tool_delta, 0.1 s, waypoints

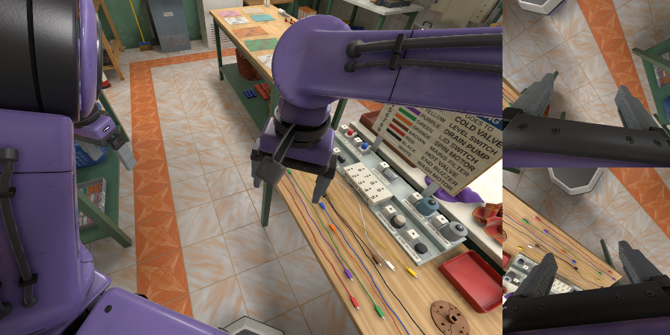R 64 309 226, 0 100 1, -95 0 32, 94. L -347 395 373, 0 100 1, -95 0 32, 94. Base. Camera 801, 0 75 66, 100 0 0

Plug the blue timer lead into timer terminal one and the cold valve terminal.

R493500503500501500500 L493499501500501500500 B564496432
